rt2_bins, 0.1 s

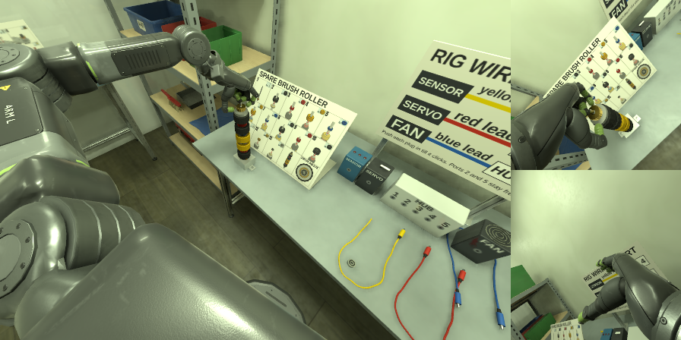R 411 -297 438, 46 89 0, 82 -42 39, 96, tips 15 -12 123, 21 106 124, 4 106 125, -13 107 122, -28 104 102. L 483 359 253, -1 0 -100, -87 49 1, 25, tips 16 -19 106, 17 -75 107, 6 -44 74, -10 -41 66, -22 -39 59. Base. Head 31 52. Camera 56 40 620, 53 32 -79, 52 -85 0

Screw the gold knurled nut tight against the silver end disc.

0 128 128 128 128 128 128 0 128 128 128 128 128 128 128 128 128 128 128 128 128 128 128 127 128 128 128 128 159 188 128 128 128 128 128 128 128 128 128 128 128 128 128 128 128 128 128 128 128 128
